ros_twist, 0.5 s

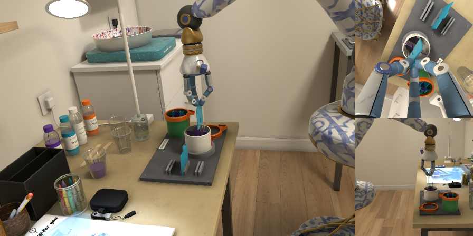R 556 -47 189, 0 12 -99, 97 -24 -3, 0, tips 0 -9 146, 5 4 145, -6 4 145. Camera 560 893 566, 6 -91 -41, -99 -2 -11

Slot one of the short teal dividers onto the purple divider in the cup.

twist: {linear: {x: -0.005, y: -0.004, z: -0.036}, angular: {x: 0.01, y: 0.02, z: 0.00}}
gripper: {position: 0.008}
thumb: {thumb_x: 0.000, thumb_y: 0.000, thumb_z: 0.000}
index: {index_x: 0.000, index_y: 0.000, index_z: 0.000}
middle: {middle_x: 0.000, middle_y: 0.000, middle_z: 0.000}
